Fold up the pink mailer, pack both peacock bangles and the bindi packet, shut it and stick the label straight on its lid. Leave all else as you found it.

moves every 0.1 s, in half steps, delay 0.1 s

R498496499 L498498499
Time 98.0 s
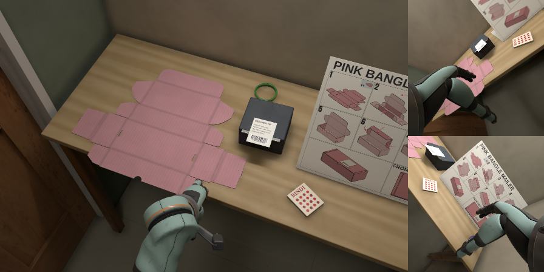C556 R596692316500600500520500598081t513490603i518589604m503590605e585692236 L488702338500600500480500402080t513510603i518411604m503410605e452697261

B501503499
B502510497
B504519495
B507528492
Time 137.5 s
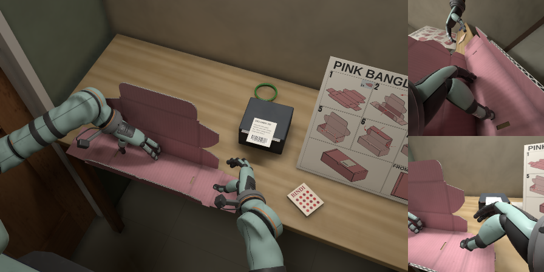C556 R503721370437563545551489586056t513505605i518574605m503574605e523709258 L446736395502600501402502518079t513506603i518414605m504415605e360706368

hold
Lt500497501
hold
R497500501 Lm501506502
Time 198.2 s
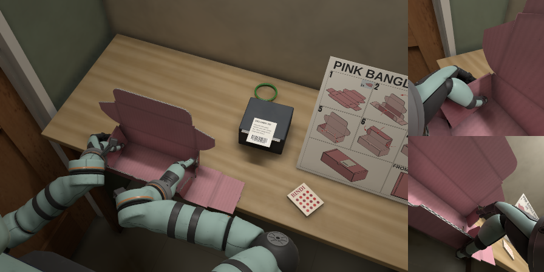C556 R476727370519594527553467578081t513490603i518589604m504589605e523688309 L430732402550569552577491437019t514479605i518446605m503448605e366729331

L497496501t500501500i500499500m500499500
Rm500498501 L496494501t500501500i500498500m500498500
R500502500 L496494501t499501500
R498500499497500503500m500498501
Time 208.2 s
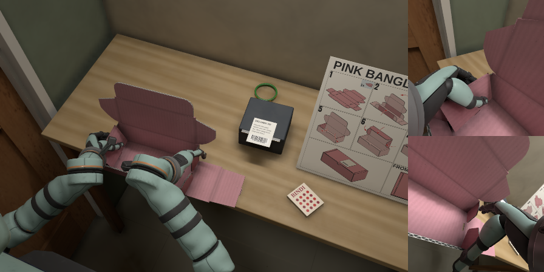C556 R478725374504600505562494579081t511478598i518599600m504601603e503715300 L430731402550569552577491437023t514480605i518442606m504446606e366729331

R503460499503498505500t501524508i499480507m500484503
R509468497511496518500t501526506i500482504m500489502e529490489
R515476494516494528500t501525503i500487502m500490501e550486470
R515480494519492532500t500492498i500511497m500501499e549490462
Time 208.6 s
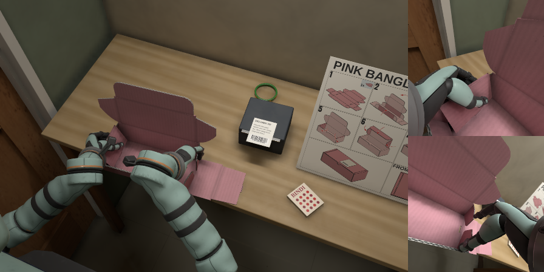C556 R479719374491599512560496580056t513508607i517570608m504582606e507714297 L429731402551569552577491437023t514480605i518442606m504446606e366729331

R512484496520494530500e540494456
R510486495519494532500e529500453
R508488496519494532500e522504448
R508492496519496532500
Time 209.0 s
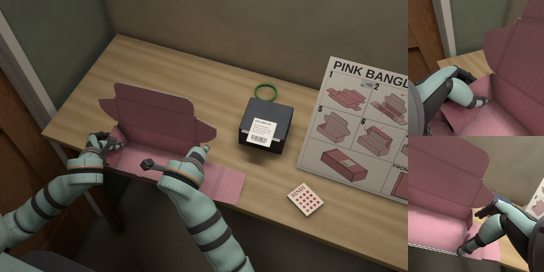C556 R481716374470593523557498582078t512494604i517582606m504586605e513713290 L430731402551569552577491437023t514480605i518442606m504446606e366729331

R508494496520496530500
R505496497520494530500
R503496499521494530500
R501498498521494530500
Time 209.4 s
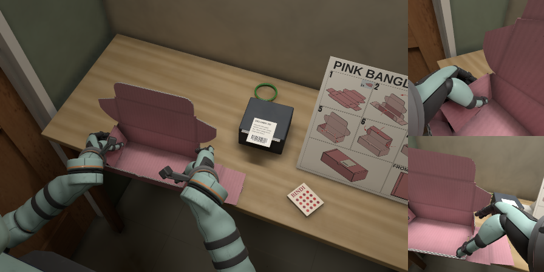C556 R482715374446576535553499585080t512492604i517583606m504586605e515716276 L430731402550569552577491437023t514480605i518442606m504446606e366729331

R498500499522494529500
R496502499524496529500
R498504499524496529500
R496504501525494527500
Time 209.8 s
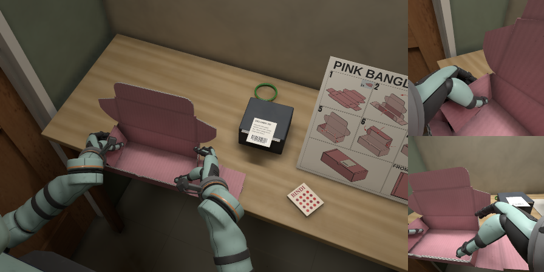C556 R481715374429556544550496586080t512492604i517583606m504586605e511719267 L430731402550569552577491437023t514480605i518442606m504446606e366729331

R495504503525494527500
R495506503524494529500
R492510504524494529500e496502488
R490518509523496525500
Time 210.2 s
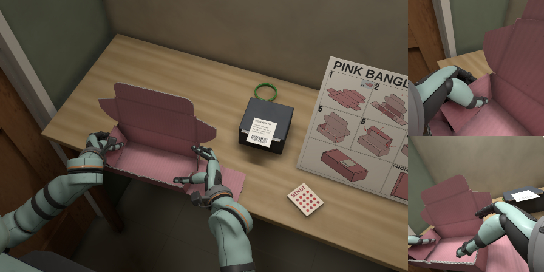C556 R480716375418530548547490588080t512492604i517583606m504586605e510720262 L430731402550569552577491437023t514480605i518442606m504446606e366729331

R494520511517498518500
R498510506508500509500e504498506
hold
hold
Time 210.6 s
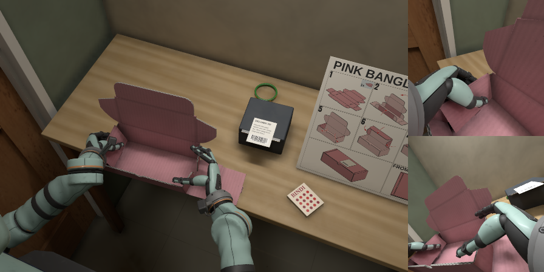C556 R479719377415519550548488587080t512492604i517583606m504586605e510720262 L430731402550569552577491437023t514480605i518442606m504446606e366729331

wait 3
R496498499
hold
hold
R500498506500496500500 L496498499501492498500
R504500514500492500500 L494498498501486498500
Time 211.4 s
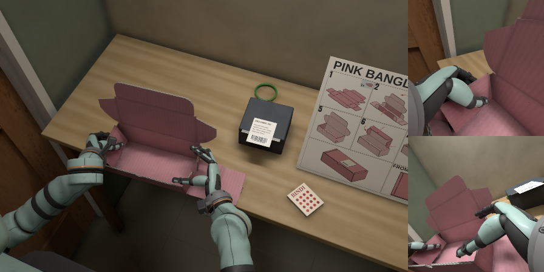C556 R479719377415519549548488587080t512492604i517583606m504586605e510720262 L430731402550569552577491437023t514480605i518442606m504446606e366729331

R503504511500494500500 L496498499500490500500
R499508502
R498508499
R498506499
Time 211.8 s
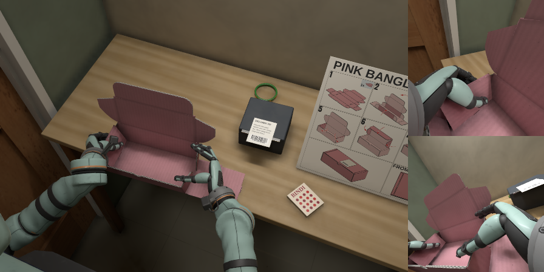C556 R480721379413519546544488589080t512492604i517583606m504586605e510720265 L429731402547569555581491442023t513480605i518443606m504446606e369729329

R498504499
hold
Rm499500501
hold
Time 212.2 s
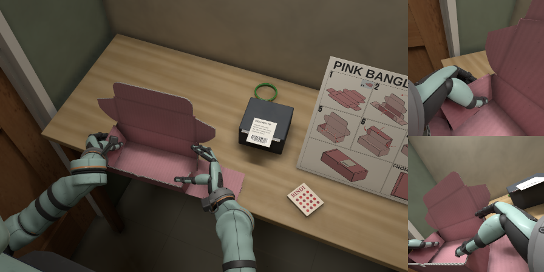C556 R480722379413519546544488589081t514492604i517583606m504587605e509721265 L429731402547569555581491442023t513480605i518443606m504446606e369729329

hold
R496498501t497500500m498500500
R494498500
R493498502t497501500
R493500502t497502500m498499500
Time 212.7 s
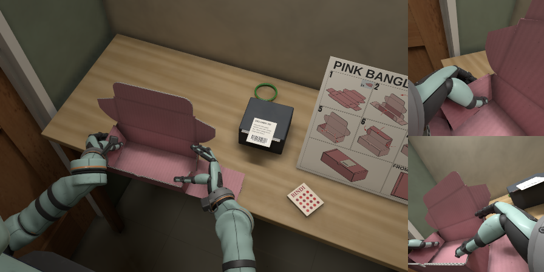C556 R479722379413519546544488589081t514491604i517583606m504587605e509721266 L429731402547569555581491442023t513480605i518443606m504446606e369729329

R496502501
R496506501
R496508501t496500500
R496508499t495500499 L498498499
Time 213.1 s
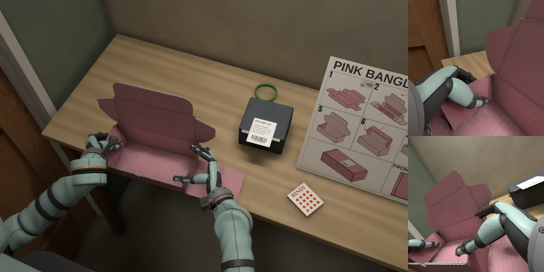C556 R479722380413519546544487589080t515493604i517583606m504587605e509721266 L429731402547569555581491442023t513480605i518443606m504446606e369729329

R498508499t494500499
Rt493500499
Rt491499498m496498500
hold
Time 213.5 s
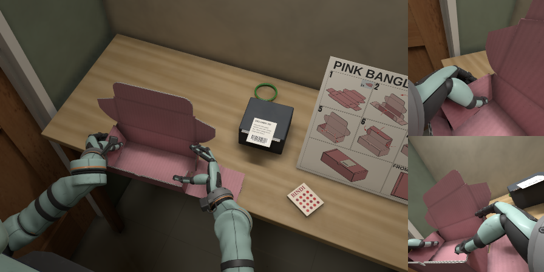C556 R479723380413519546544487589079t517494604i517583606m505587605e508721266 L429731402547569555581491442023t514480605i518443606m504446606e369729330

Rt490499498
Rt491500499m495498500
Rt490501499
Rt489503500
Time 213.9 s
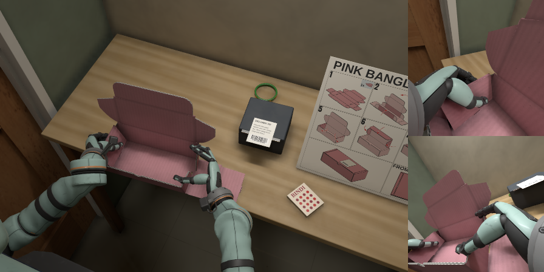C556 R479723380413519546544487589078t516495603i517584606m505587605e508721266 L429731402547569555581491442023t514480605i518443606m504446606e369729330

R496506499m495498501
Rt488502499m495498501
Rm495498501
hold
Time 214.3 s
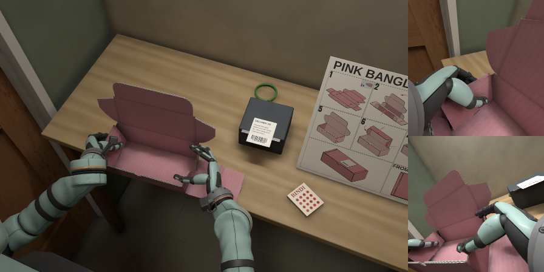C556 R479723380413519546544487589075t515498604i517584606m504587605e508721266 L429731402547569555581491442023t514480605i518443606m504446606e369729330

Rt489500499m495497500
hold
Rt493504502i500501500m497497500
Rt497504501i500495500m499495500
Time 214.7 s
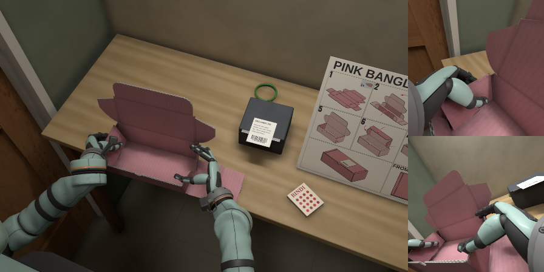C556 R479723380413519546545487589074t514499604i517584606m504587605e509721266 L429731402547569555581491442023t514480605i518443606m504446606e369729330

Rt498502499i500493499
Rt498498498i501498499m499494500
R496506499t497498498i501498499m498494500
hold
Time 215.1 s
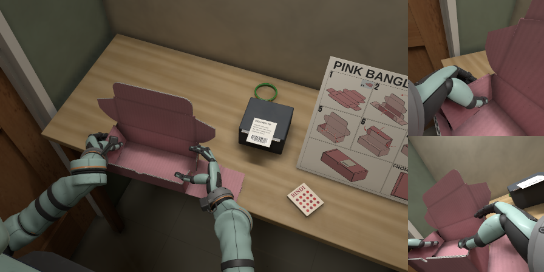C556 R479723380413519546544487589067t517502605i518579605m506585605e508721266 L429731402547569555581491442023t514480605i518443606m504446606e369729329

Rt495499500m497494501
Rt495504501i500496501m497497501
Rt496513501i499491501m497494501
Rt496516499i499490500m497493500
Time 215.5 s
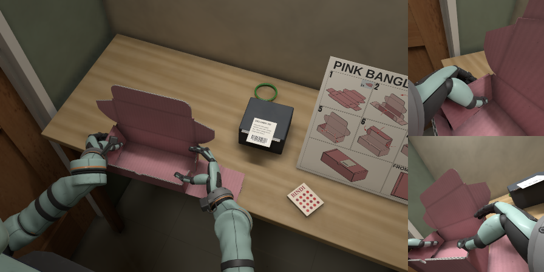C556 R479723380413519546544487589064t518503605i518576605m506582605e508721266 L429731402547569555581491442023t514480605i518443606m504446606e369729329

Rt496510499i500494500m497494500
R496506499t496500500i500501500m497493500
Rt497494500i500505500m497495500
Rt497492500i500505500m497497500
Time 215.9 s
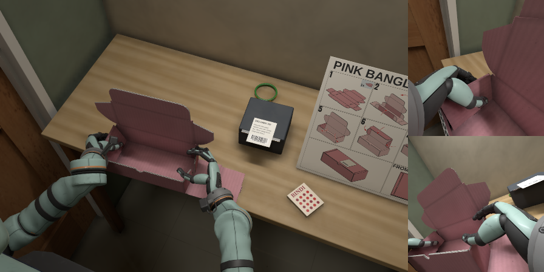C556 R479723380413519546544487589045t516516605i518568606m506578605e508722266 L429731402547569555581491442023t514480605i518443606m504446606e369729330

Rt497492500i500504500
Rt496492500i500503500
Ri500503500m497500501
Rt495495500
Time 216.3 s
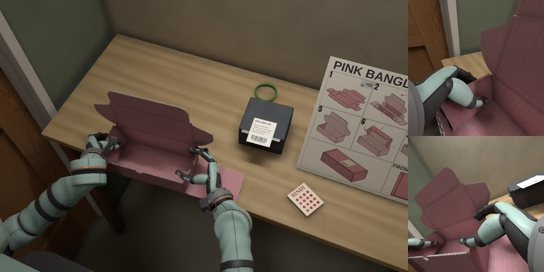C556 R479723380413519546544487589054t517509605i517573606m506577605e508722266 L429731402547569555581491442023t514480605i518443606m504446606e369729330

Rt495495499
hold
Rt495500500i500498500m497497500 Lt499497499i500501499m500502499
Rt495505500i500495500m497495500 L497498501t500490497i500506498m500505498
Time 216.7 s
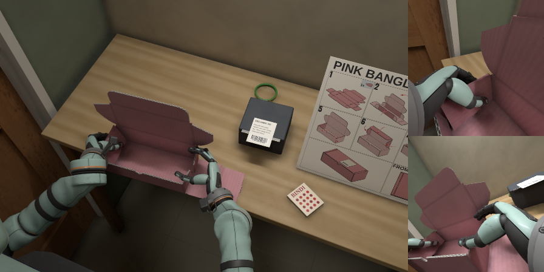C556 R479723380413519546544487589058t518506605i518575606m506578605e508722266 L429731402547569555581491442023t514480605i518443606m504446606e369729330

Rt495506500 L495498503t501481494i499511496m500507497
Rt495503500 Lt502475491i499515495m500509496
Rt495499500i500501500m497498500 Lt502481493m500508497
Rt496497500 Lt501489496m500508497
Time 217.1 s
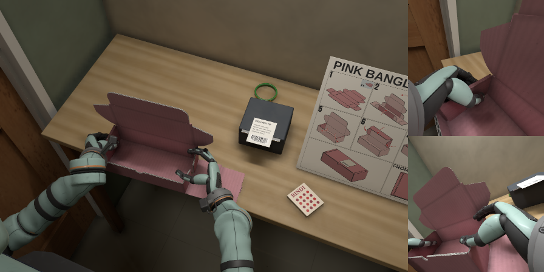C556 R479723380414519546544487589050t517511605i517571606m506575605e508722266 L428731402547569555581491442006t513469602i517449603m504451604e368729330

Rt495496500i500502500m497499500 Li500509497
Ri500502500 Lt501488496i500510497m501508497
Rt496496500 Lt502485494i500511496m501509497
Rt496496499m497500500 Lt502486495m501508497
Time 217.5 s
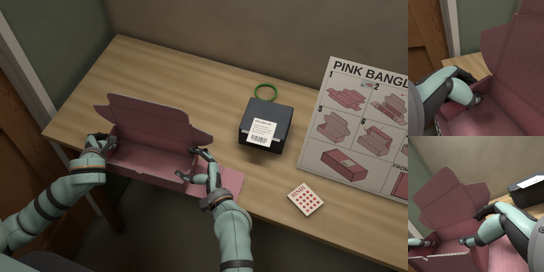C556 R479723380413519546544487589053t517508605i518573606m506575605e508722266 L428731402547569555581491442005t513469602i517450604m503452604e368729330

Ri500501499 Lt502483493i499512495m500509496
Rt495498499 Lt502480491i499514494m500510495
Rt495497500 Lt502479490m500511495
Ri500501500 L501498498t502480491i500513495m500509496
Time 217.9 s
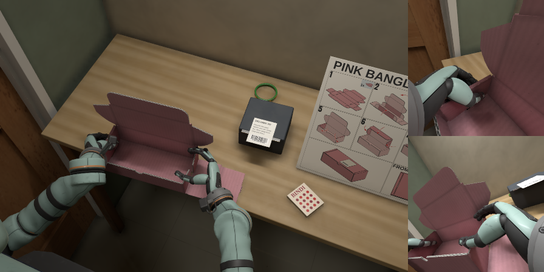C556 R479723380413519546544487589055t518508605i518574605m506576605e508722266 L428731402547569556581491442005t513469603i517451604m503452604e368729330

L501504498500500500500t502485494i500510496m501508497
L501510498t501488496i500508498m501507498
L501514498t500491497i499507498m501506498
L503516499t499493498i499506499m500505498
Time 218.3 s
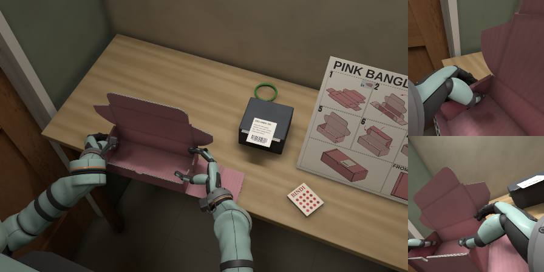C556 R479723380413519546544487589057t517506605i518575605m506576605e508722266 L428732402547569556581492443005t515469603i518451604m504452605e368729329

Rt495500499i500499500m498498500 L502518501t498494498i499505498m500506497
Ri500498500 L502520501498500499500t497495499m500506498
Rt495500499 L502520501t497496499i500505498
L502522501t498494498i500504499m500504499
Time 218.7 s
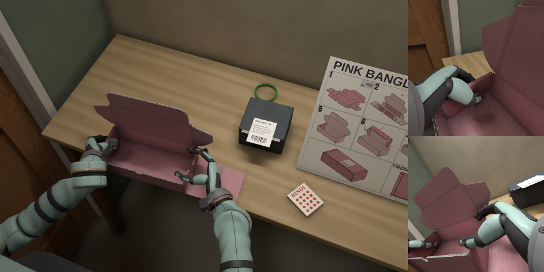C556 R479723380413519546544487589055t518508605i518574605m506576605e508722266 L428733402546569556582492443006t516469603i517450604m504452605e368729329

Rt495497500i500501500
Lt498495498
Lt498496499
Rt495497500m497499500
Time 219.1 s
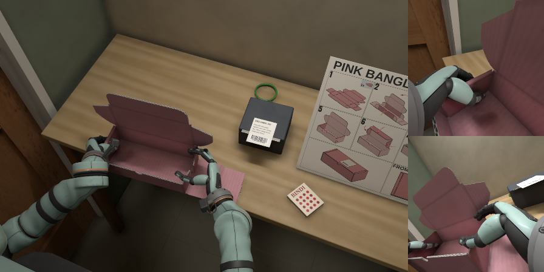C556 R479723379413519546544487589055t518508605i518574605m506576605e508722266 L428734402545570556582492444006t516468603i518449605m504450606e369729329

hold
R497496501 L501506504e484500509
R497484501 L501498504
R499476502500498500500t496497499e523486501 L499498502
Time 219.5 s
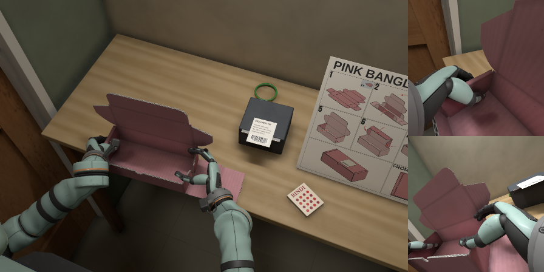C556 R479723379413519546544487589056t515507605i518574605m505576605e508721266 L428734402545570556582492444006t515469603i518449605m504451606e369729329

R503470497 L500498500
R523472476497500495500
R544476456491500489500
R540484456487500483500t500499500i500501500 Li500503499m500503499
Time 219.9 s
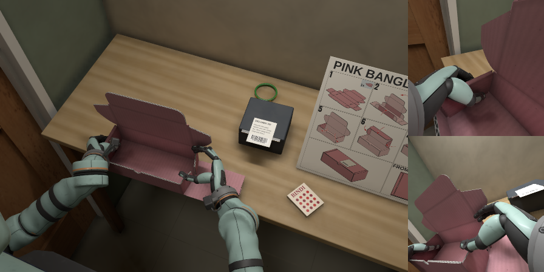C556 R483718376414523545544488589058t513504604i518574605m503575605e515717264 L429734402546569555582491443006t515470603i518450604m504452605e368729329

R525492468484502478500
R510496484488502485500 L496500501
Lt501494498i500502499
hold
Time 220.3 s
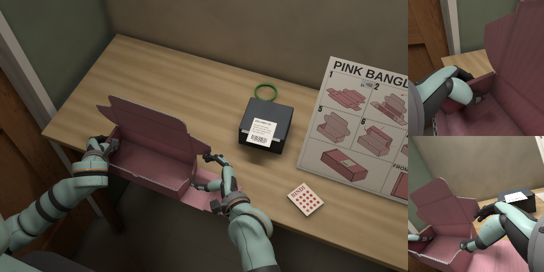C556 R488717371418537544544491590059t513503604i518575605m503575605e525708258 L429734402547569556582491443006t514470603i518450604m503451606e368729329

R498496499 L498498499
R503496492494500492500 L498496499500502500500
R510496482487500481500
R514496477485502476500 L498496499500504500500m500504498
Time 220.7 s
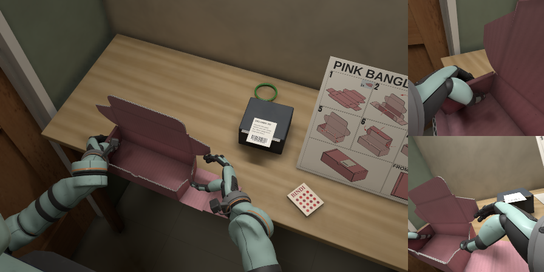C556 R490717369421545542543492590059t513503604i518575605m503575605e527706257 L429734402547569555581491442006t515470603i518450604m503451606e367729330

R512496477486502472500 L498496499500506500500t501496499i500501500m500503499
R510496478487502470500 L496498499501506498500
R505498479489500469500 L496498499501506498500
R501498479494500468500 L498498499500506500500
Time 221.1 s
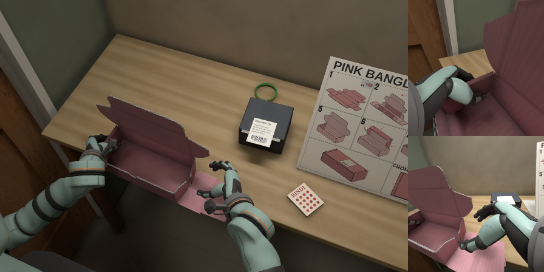C556 R493717364434565537543492590059t513503604i518575605m503575605e530702255 L429734402549569553578491438007t515470603i518450605m503451606e365729330

R500498481496500469500 L498498499500504500500
R499496485497498478500 L498498499500504500500
hold
hold
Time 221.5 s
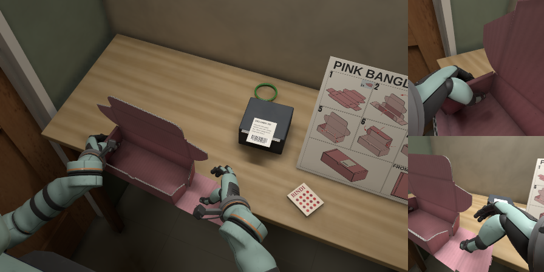C556 R494717361445575536540487590059t513503604i518575605m503575605e530700254 L429734402550569552577492436007t515470603i518450605m503451606e364729331

hold
R498498499 L499498497501498498500
L499496497501494498500
L498496499500492500500
L498498499500492500500
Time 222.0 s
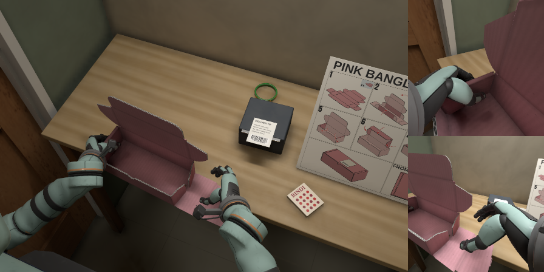C556 R494718361445575536540487591059t513503604i518575605m503575605e530700254 L429734402550569553578491438007t515470604i518450605m503451606e365729330

L499498497500494500500
L499498497500494500500
L498498499500492500500
L498498499500492500500
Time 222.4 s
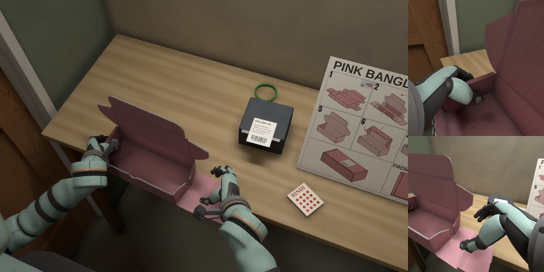C556 R494718361444575536540487591059t513503604i518575605m503575605e530700254 L429734402546569556581492443007t515470604i518450605m503451606e368729329

hold
hold
L498496499501496498500
L498496499501494498500
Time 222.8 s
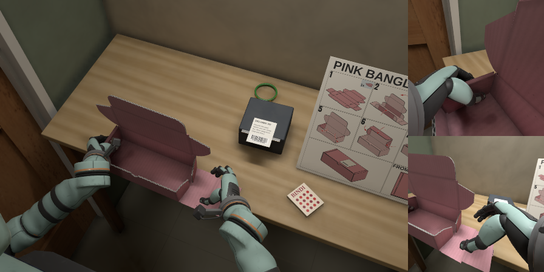C556 R494718361444575536540487591059t513503604i518575605m503575605e530700254 L429734402545569557583492445007t515470604i518450605m503451606e369729328

L499498497500494500500
L499498497500494500500
L498498499500496500500
hold
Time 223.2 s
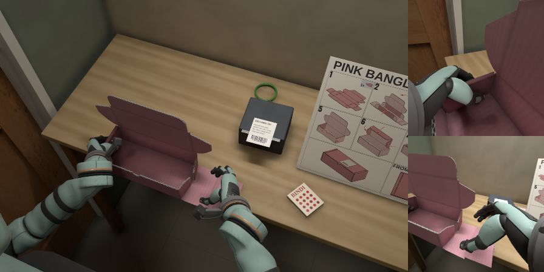C556 R494718361444575536540487591059t513503604i518575605m503575605e530700254 L429734402542569559585491449007t515470604i518450605m503451606e372729327

hold
Rt500495500i500505500m500505500 Lt501498499i500501500m500502499
Rt500490500i500510500m500511500 Lt499500500i500501500m500501500
Rt500487499i500513499m500514500 Lt500501500i500499500m500499500
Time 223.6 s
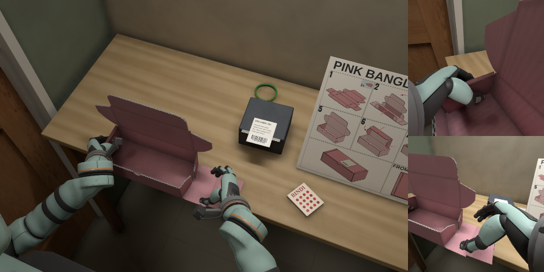C556 R494718361444575536540487591061t513502604i518576605m503576605e530700254 L429734402542569559586492449007t515470604i518450605m503451606e372729327

Lt500502500i500498500m500498500
Lt500502500i500497500m500497500
Lt500503500i500496500m500497500
Lt500509500i500491500m500489499
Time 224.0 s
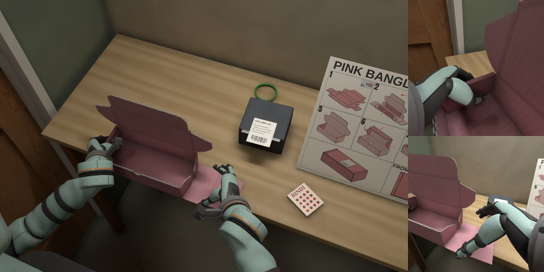C556 R494718361444575536540487591081t513490603i518589604m503589605e530700254 L429734402542569559586492449011t514472604i518448605m503449606e372729327

Lt499511500i500489500m500488499
Li500492500
Lt499505501
Lt499503501
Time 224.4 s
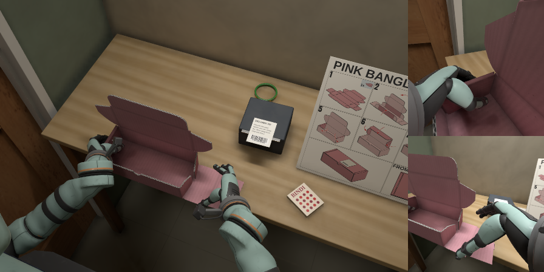C556 R494718361444575536540487591081t513489603i518589604m503590605e530700254 L429734402542569559586492449033t514483604i518437605m503437605e372729327

hold
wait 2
L498492499
L498484499e504498508
L498478499e506498508
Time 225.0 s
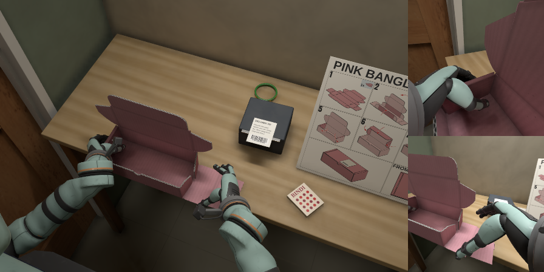C556 R494718361444575536540487591081t513489603i518589604m503590605e530700254 L429733402542569559586492449036t513485605i518437605m503436605e372729327

L498476499e509498503
L498466499500508500500e502496507
L498452499500522500500e487496519
L496450499499532504500e478498527
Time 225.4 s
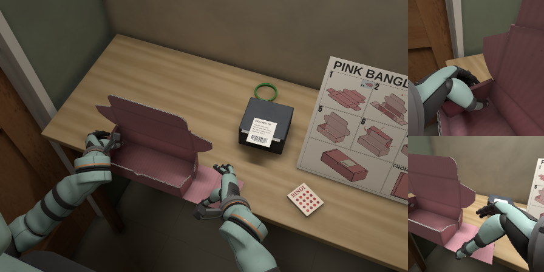C556 R494718361444575536540487591081t513489603i518589604m503590605e530700254 L429727402545569557583491445036t513485605i518437605m503436605e372728330

L492456497496534507500e479496525
L491464497494532511500e484496522
L491472495495532515500e487494521
L494478494494532517500e483494526
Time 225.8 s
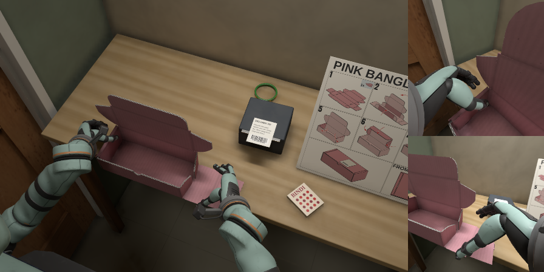C556 R494718361444575536540487591081t513489603i518589604m503590605e530700254 L428718401552574542567495426036t513485605i518437605m503436605e368728334

L496482492497530516500e475488538
L500488494501530517500e470488540
L502490494502530520500e473488535
L504492495504530518500e482490523
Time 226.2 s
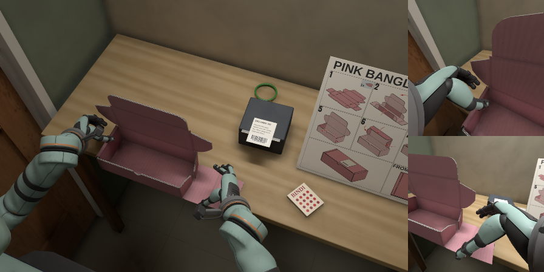C556 R494718361444575536540487591081t513489603i518589604m503590605e530700254 L428716400550581530550501414036t513485605i518437605m503436605e364726340

L506494494504530518500
L506496494504530518500
L506496494504530518500
L508496494506528519500
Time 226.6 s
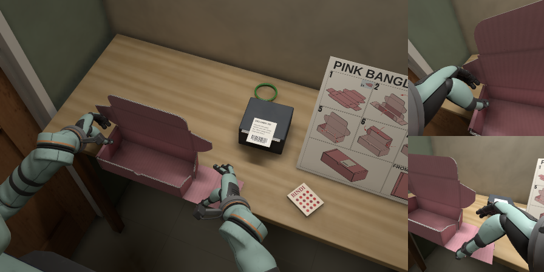C556 R494718361444575536540487591081t513489603i518589604m503590605e530700254 L429715398544587522528510405036t513485605i518437605m503436605e360723346

L508498494506528519500
L506500496504522514500
L501498498503510505500
L499496497500504500500
